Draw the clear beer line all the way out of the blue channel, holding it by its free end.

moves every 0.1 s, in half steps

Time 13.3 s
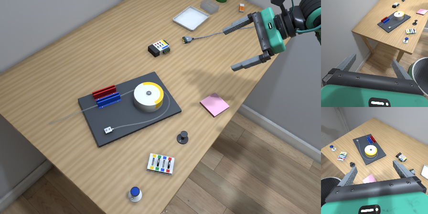C556 R556615378425566506489479597110e678622361 L438609241491563577591536481110e479633135

R502498499500500500460 L502498499
R489502496500500500460
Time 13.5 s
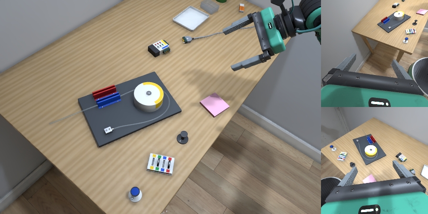C556 R556615378425566506489479597097e678622361 L438609241491563577591536481110e479633135

R470508492498500501460
R443516487497500499460
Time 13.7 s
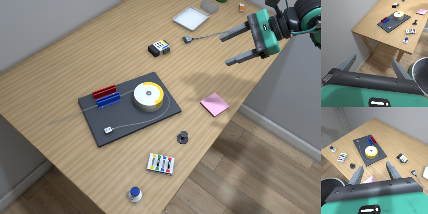C556 R551616377425566505489480597058e674624362 L438609241491563577591536481110e479633135

R418522481496502500467
R401526478496502500500
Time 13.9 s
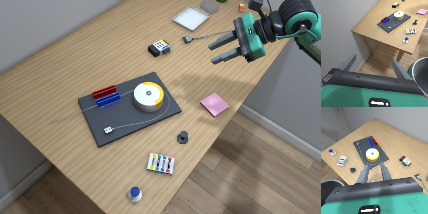C556 R542619375425566504489482598036e665628364 L438609241491563577591536481110e479633135

R394528477495502498500
R396528477 L503498496
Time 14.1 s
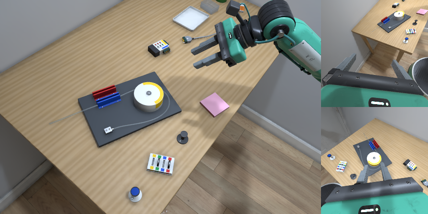C556 R530622373426567503489484598036e653632365 L438609241491563577591536481110e479633135

R396528477496502500500
R394528477496502500500
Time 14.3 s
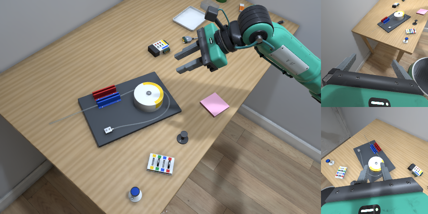C556 R519626371426568503490485598036e642635365 L438609241491563577591536481110e479633135

R394530477496502500500
R395530479496502500500
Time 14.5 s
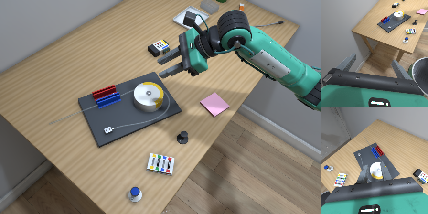C556 R507629368427568502490487599036e630637364 L438609241491563577591536481110e479633135

R397530478494502501500e398518476
R397528478494502501500
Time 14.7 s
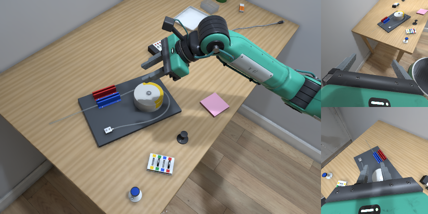C556 R496633366427568500491490599036e620638362 L438609241491563577591536481110e479633135

R394530477496502500500
R395530479496502500500
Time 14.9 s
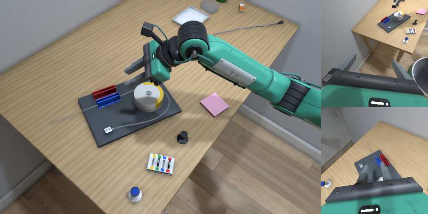C556 R484636363427569500491491599036e609639359 L438609241491563577591536481110e479633135

R396530481496502500500
R398532480496502500500
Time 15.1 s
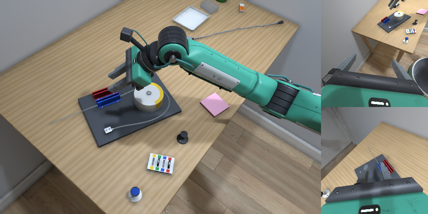C556 R472639361428569499492493599036e599638356 L438609241491563577591536481110e479633135

R398532480494502501500
R400536481493502499500
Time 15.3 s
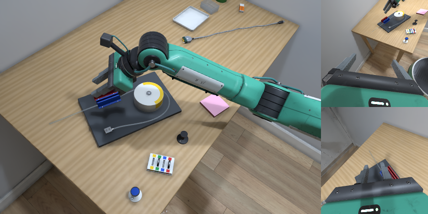C556 R461643359428569497492496600036e590636352 L438609241491563577591536481110e479633135

R404538484493502499500
R413546486
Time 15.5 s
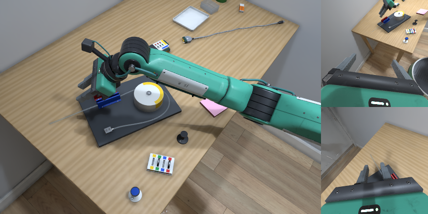C556 R450647357428570496492498600036e581634347 L438609241491563577591536481110e479633135

R423556488496502502500
R446556493
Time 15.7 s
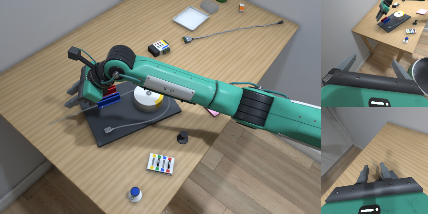C556 R442654356428570495492499600036e573632343 L438609241491563577591536481110e479633135

R468548498498502501500
R487532502
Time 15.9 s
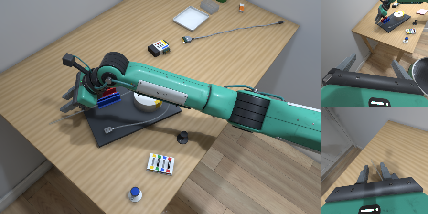C556 R439659355428570495493500600036e570631339 L438609241491563577591536481110e479633135

hold
hold
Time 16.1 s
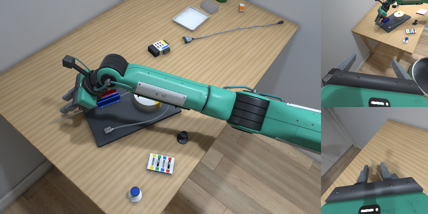C556 R439659356428569495493500600036e569631339 L438609241491563577591536481110e479633135

hold
hold
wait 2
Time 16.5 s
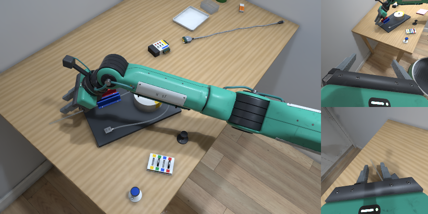C556 R439659356428569495493500600036e569631339 L438609240491563577591536481110e479633135

R505496502
hold
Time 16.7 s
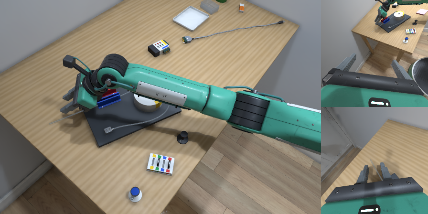C556 R439659356428569495493500600036e569631339 L438609241491563577591536481110e479633135

hold
hold
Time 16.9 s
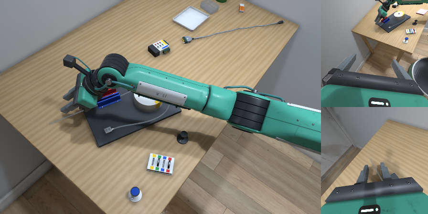C556 R439659356428569495493500600036e570631339 L438609241491563577591536481110e479633135

R496516495e487502482
R488536493e478502473
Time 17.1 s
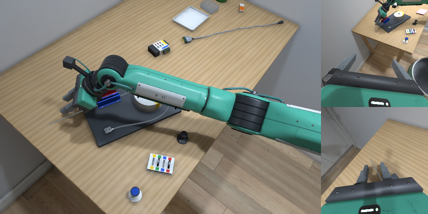C556 R438662355428569495493500600036e569631338 L438609241491563577591536481110e479633135

R481552489e472498469
R480554492e469496468
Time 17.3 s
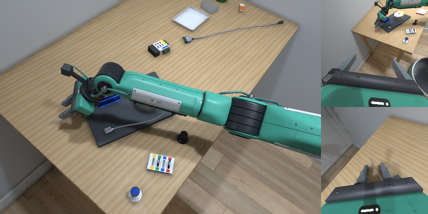C556 R436668354428569495493500600036e567632335 L438609241491563577591536481110e479633135

R483544493e471492472
R488530494
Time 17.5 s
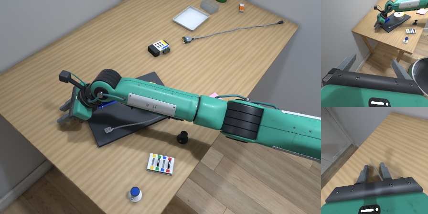C556 R434672354428569495493500600036e564631332 L438609241491563577591536481110e479633135

R495522498
R496520497
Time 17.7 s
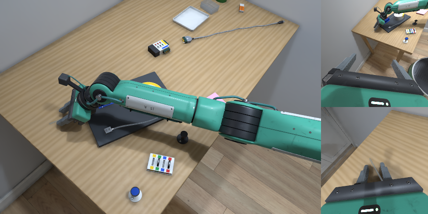C556 R433675353428569495493500600036e562631331 L438609241491563577591536481110e479633135

R500512500
R502502499
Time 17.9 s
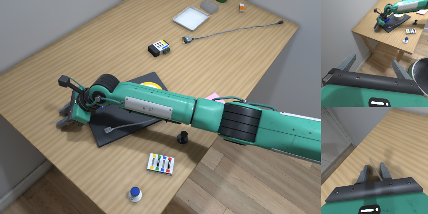C556 R433676354428569495493500600036e561630330 L438609241491563577591536481110e479633135

hold
R504496498500500500464
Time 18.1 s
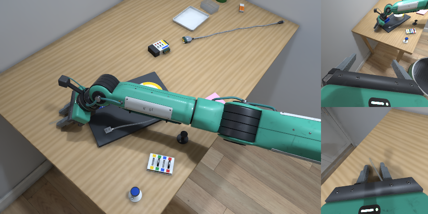C556 R433676353428569495493500600035e561630330 L438609241491563577591536481110e479633135

hold
hold
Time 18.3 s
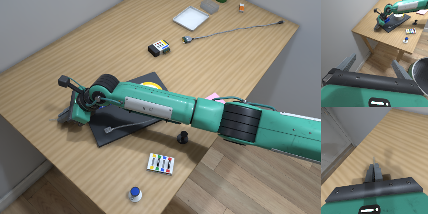C556 R433676353428569495493500600003e561630330 L438609241491563577591536481110e479633135

hold
hold
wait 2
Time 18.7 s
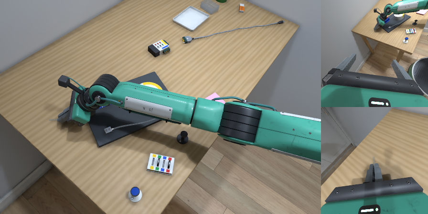C556 R433676353428569495493500600003e561630330 L438609241491563577591536481110e479633135

R505478502
R507456501
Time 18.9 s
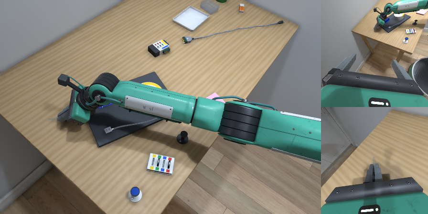C556 R433674354428569495493500600003e562630330 L438609241491563577591536481110e479633135

R511432504
R512420503
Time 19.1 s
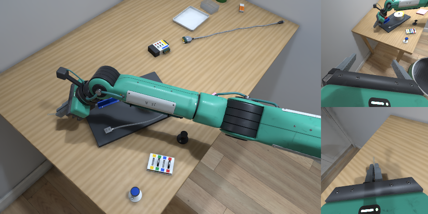C556 R434666354428569496493500600003e563630333 L438609241492563577591536481110e479633135

R515414499
R519420493500498500500
